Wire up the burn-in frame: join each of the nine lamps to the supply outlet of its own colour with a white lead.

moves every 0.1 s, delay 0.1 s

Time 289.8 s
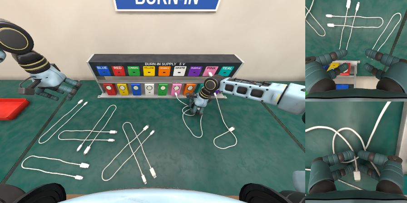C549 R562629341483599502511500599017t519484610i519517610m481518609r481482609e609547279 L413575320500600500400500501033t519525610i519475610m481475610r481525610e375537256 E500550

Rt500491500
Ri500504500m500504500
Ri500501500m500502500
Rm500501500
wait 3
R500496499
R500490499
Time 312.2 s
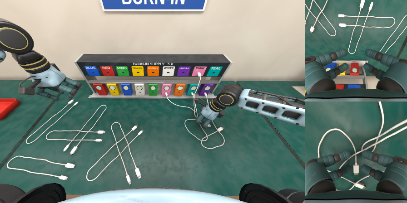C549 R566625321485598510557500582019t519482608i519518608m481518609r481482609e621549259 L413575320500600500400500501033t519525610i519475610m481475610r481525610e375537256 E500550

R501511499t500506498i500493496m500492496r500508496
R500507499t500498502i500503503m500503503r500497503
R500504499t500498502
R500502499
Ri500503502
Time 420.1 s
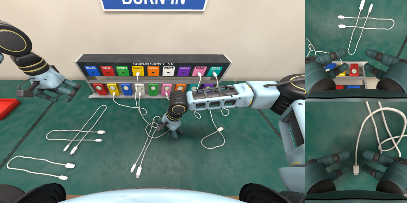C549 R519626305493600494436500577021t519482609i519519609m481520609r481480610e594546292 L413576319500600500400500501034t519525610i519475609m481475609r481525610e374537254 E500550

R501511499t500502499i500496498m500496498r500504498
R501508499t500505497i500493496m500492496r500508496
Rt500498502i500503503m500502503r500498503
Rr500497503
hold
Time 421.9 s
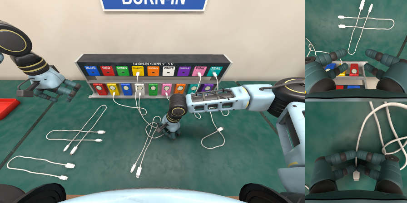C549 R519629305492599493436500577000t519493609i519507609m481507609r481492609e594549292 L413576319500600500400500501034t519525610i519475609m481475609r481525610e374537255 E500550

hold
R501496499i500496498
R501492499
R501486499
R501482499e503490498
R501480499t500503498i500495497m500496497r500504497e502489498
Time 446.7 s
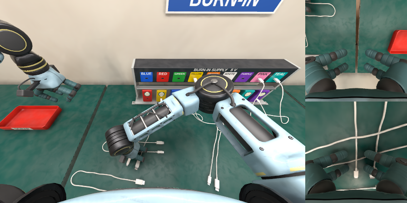C549 R476629282503599509595500468033t519475610i519525610m481525609r481475609e543553301 L413575319500600500400500501034t519525610i519475609m481475609r481525610e375537255 E500550

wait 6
R501496499
R501490499
R501483499
R501477500
R501476499
R501479499
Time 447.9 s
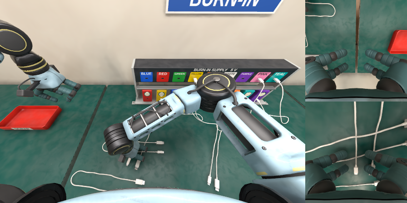C549 R476624281503599509595500468033t519475610i519525610m481525609r481475609e544550301 L413575319500600500400500501034t519525610i519475609m481475609r481525610e375537255 E500550

R501485499501500500500
R501491499
hold
R501497500
hold
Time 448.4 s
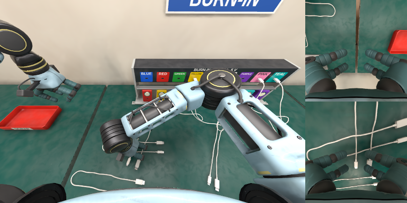C549 R476619281503599510595500468033t519475610i519525610m481525609r481475609e544548301 L413575319500600500400500501034t519525610i519475609m481475609r481525610e375537255 E500550

hold
hold
R500509497500501500500t500504499i500496499m500495500r500505500
R500518496499502500500i500491499
R499524496t500505500i500496500m500495500r500505500
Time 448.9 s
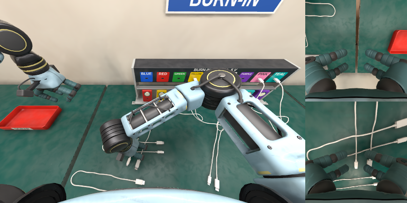C549 R476621281504599510595500468028t519478609i519522609m481522609r481478609e544549301 L413575319500600500400500501034t519525610i519475609m481475609r481525610e375537255 E500550

R500524497499502500500t500505500i500495500m500495500r500505500
R500520498t500505500i500497500m500495500r500505500
R501515498t500504498i500493497m500494497r500506497
R501511498t500500499i500499499m500499499r500501499
R501508499t500501500i500499500m500499500r500501500
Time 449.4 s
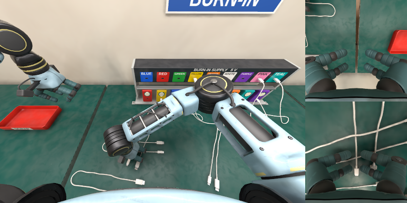C549 R476629281504600509594499466015t519484608i519515608m481515608r481485608e543553301 L413575319500600500400500501034t519525610i519475609m481475609r481525610e375537255 E500550

Ri500501501m500501501r500499501
Rt500501501
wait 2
R501499499t500505500i500495500m500496501r500504501
R502498499
Rt500505500i500495500m500496501r500504501
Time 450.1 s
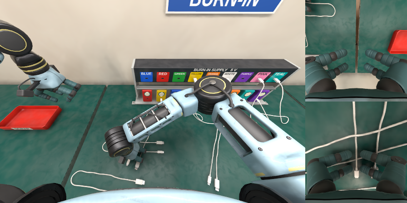C549 R476630281504600509594500466013t519485609i519515609m481515608r481485608e543554301 L413575319500600500400500501034t519525610i519475609m481475609r481525610e375537255 E500550

Rt500505500i500495500m500495500r500505500
R501499499t500505500i500495500m500495500r500505500
Rt500505500i500495500m500495500r500505500
Rt500504500i500495500m500495500r500505500
Rt500502499i500497498m500497498r500503498
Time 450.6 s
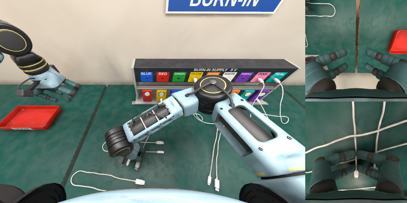C549 R476629281504600509594500466000t519493609i519508609m481508609r481492609e543553301 L413575319500600500400500501034t519525610i519475609m481475609r481525610e375537255 E500550

Rt500503498i500495497m500495497r500505497
Rm500495496r500505496
Rt500503498
hold
Ri500495497
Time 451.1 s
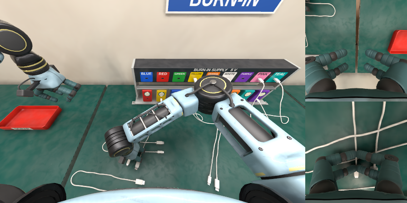C549 R476629281504600509594500466000t519495609i519506609m481506609r481494608e543553301 L413575319500600500400500501034t519525610i519475609m481475609r481525610e375537255 E500550

Rt500504497i500495496m500496497r500504497
Ri500494496m500495497r500505497
Ri500494495m500494496r500505496
Rt500505497i500493495r500506496
Rt500505496m500493495r500507495
Ri500492494
Rt500505496i500491494m500492494r500508494
R501499499t500506496i500491493
R501496499i500490492m500491493r500509493
R501492499t500506495
R501486499t500507495i500489492m500490492r500510492
R501482500t500507494i500489491m500489491
R500480500i500488491r500511491
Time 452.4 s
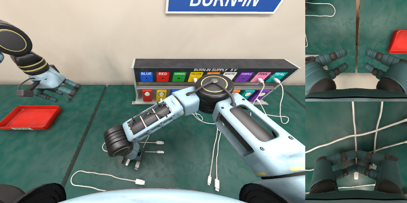C549 R476626281504600509594500466000t519495609i519506609m481506608r481494608e543552301 L413575319500600500400500501034t519525610i519475609m481475609r481525610e375537255 E500550

R501481499t500508494i500488490m500489491
R501486499t500508494m500488490r500512490
R501492499t500508493i500487489m500488489r500513489
Rt500509493m500487489
Ri500486488m500487488r500513488
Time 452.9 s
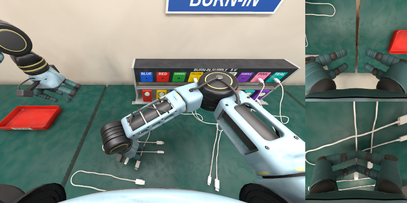C549 R476621281504600509594500466000t519496608i519505609m481506608r481494608e544550301 L413575319500600500400500501034t519525610i519475609m481475609r481525610e375537255 E500550

Rt500509492i500486487m500486487r500514487
Ri500485487
R501498499t500510491i500485486m500485486r500515486
R501490500500502500500i500484486
R502481502500506500500i500484485m500484485r500516485
R503477508501516500500t500511491
R506478514501527500500i500483484m500483484r500517484e507489501
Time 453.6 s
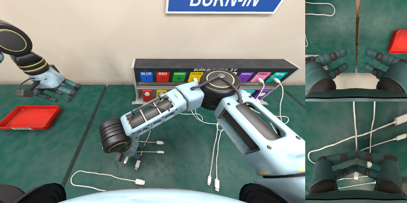C549 R476618281504600509593500463000t519496608i519505608m481506608r481494608e544549301 L413575319500600500400500501034t519525610i519475609m481475609r481525610e375537255 E500550

R508484521501538500500t500511490i500483483m500483483r500517483e508490501
R509489525500546500500i500482483
R509494527500550500500t500512490i500482482m500482482r500518482
R510496528500551500500t500512489m500482481r500518481
R510498528500552500500i500481481m500481481
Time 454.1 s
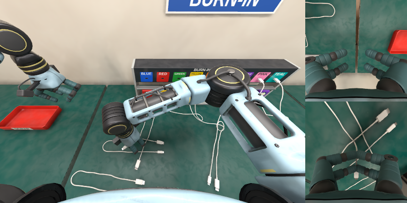C549 R479612291509599505555500417000t519496608i519505608m481506609r481494609e549546302 L413575319500600500400500501034t519525610i519475609m481475609r481525610e375537255 E500550

R511498528500552500500m500481480r500519480
R511498528501552499500t500513489i500481480
R511498528501552499500t500513488i500480479m500480479r500520479e511500501
R511498528501552499500t500513487m500480478r500520478e509500501
R511498528501552500500t500514487i500480478e509500501
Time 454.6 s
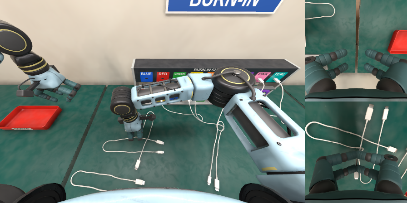C549 R483612302511599498488500401000t519496608i519505608m481506609r481495609e553547302 L413576319500600500400500501034t519525610i519475609m481475609r481525610e375537255 E500550

R511498528500552500500m500479477r500521477e511500500
R511498528500552500500e510500500 Le501501502
R511498528500552500500
R511497528500552500500
R511498528500552500500
